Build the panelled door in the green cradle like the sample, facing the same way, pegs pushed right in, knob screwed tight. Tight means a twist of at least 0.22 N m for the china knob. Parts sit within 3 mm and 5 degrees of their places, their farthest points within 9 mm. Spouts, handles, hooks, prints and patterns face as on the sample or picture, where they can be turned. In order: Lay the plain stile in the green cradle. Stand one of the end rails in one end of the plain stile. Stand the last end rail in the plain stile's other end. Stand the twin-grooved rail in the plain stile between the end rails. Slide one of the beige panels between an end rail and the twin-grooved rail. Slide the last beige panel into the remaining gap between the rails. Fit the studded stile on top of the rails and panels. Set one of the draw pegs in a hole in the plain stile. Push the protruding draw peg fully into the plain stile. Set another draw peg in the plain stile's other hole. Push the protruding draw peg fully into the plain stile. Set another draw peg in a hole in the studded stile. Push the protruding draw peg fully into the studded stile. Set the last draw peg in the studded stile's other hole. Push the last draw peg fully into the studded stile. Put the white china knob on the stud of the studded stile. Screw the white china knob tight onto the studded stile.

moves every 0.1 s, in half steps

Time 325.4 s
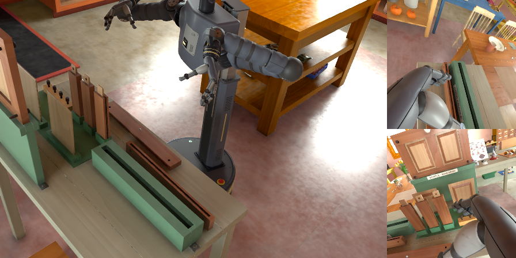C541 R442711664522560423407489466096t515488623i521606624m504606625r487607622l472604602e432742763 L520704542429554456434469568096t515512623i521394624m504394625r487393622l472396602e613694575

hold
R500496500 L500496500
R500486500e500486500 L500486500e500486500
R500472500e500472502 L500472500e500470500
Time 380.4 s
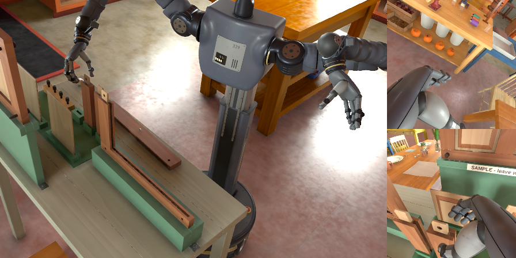C541 R414729586542579456429499429053t515513624i521581625m504581625r487581622l472584609e450633656 L623669475461554426408469525096t515512623i521394624m504394625r487393622l472396602e686659549

R496502504
hold
hold
hold
R500500500
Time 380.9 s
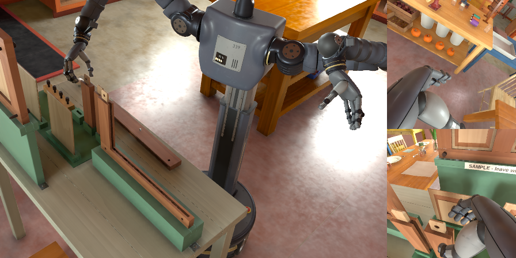C541 R414730587543579456429499430053t515513624i521581625m504581625r487581622l472584609e450633656 L623669475461554426408469525096t515512623i521394624m504394625r487393622l472396602e686659549

R500504500t500505500i500495500m500495500r500495500l500495500
R500514500
R502528498t500505500i500495500m500495500r500495500l500495500
R502544498t500504500i500495500m500496500r500495500l500495500
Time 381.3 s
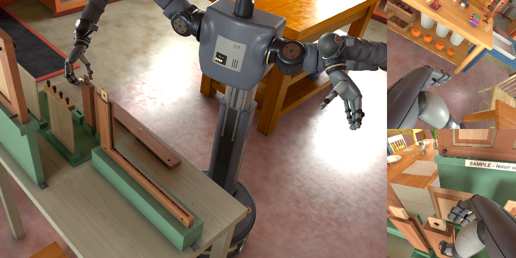C541 R414734586543579456429499430043t515518624i521575625m504575625r487576622l472578609e448636657 L623669475461554426408469525096t515512623i521394624m504394625r487393622l472396602e686659549

R502556498t500503500m500496500
R502562498500500498500t500503500i500497500r500497500
R502564498t500504500i500498500m500499500
R504564498t501515497i500493499m500497499
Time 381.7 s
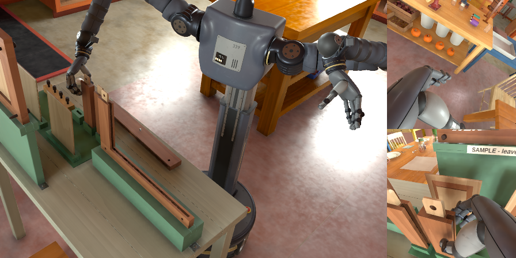C541 R414747586544578456429500430034t515522624i521571625m504572625r487572622l472575609e443647659 L623669475461554426408469525096t515512623i521394624m504394625r487393622l472396602e686659549

R504562498t500503500i500498500m500499500
R504554496t499497501i500502501
R502546498t499492502i500504501m500501501
R500532498t500496500
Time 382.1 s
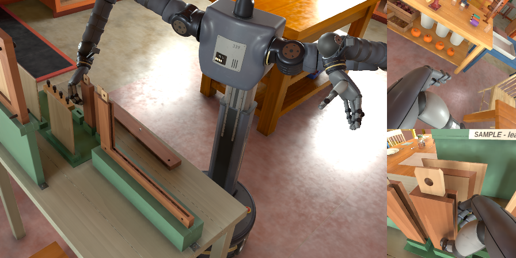C541 R415758585544578456429500430034t515522625i521571626m504572625r487572622l472575609e440658662 L623669475461554426408469525096t515512623i521394624m504394625r487393622l472396602e686659549

R502520500t500499500
hold
hold
hold
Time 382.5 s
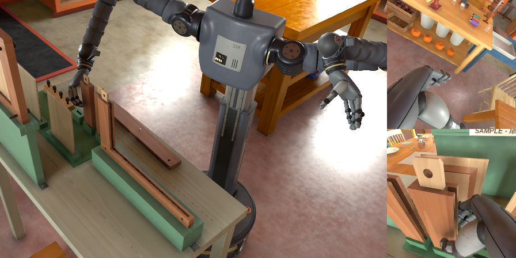C541 R415760585543579456429500430035t515522624i521572626m504572625r487572622l472575609e439661663 L623669475461554426408469525096t515512623i521394624m504394625r487393622l472396602e686659549

hold
hold
hold
hold
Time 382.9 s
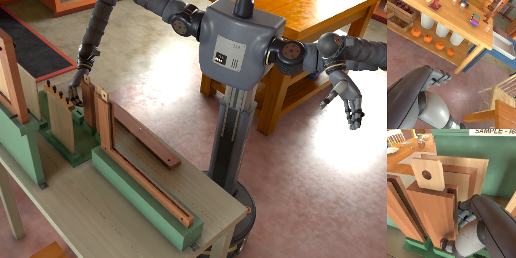C541 R415760585543579456429500430035t515522624i521572626m504572625r487572622l472575609e439661663 L623669475461554426408469525096t515512623i521394624m504394625r487393622l472396602e686659549

hold
Rt500505500i500494500m500495500r500495500l501495500
hold
Rt500505500i500493500m500495500r500495500l500495500
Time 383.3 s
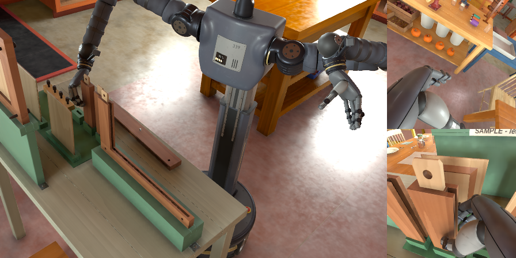C541 R415760585543579456429500430027t515526624i521567626m504568625r487568622l473571609e439661663 L623669475461554426408469525096t515512623i521394624m504394625r487393622l472396602e686659549

Rt500505500i500493500m500495500r500495500l500495500
Ri500493500m500495500r500495500l500495500
Rt500499500i500499499m500495500r500495500l500495500
Rt500505498i500496498m500499499r500493500l500492500
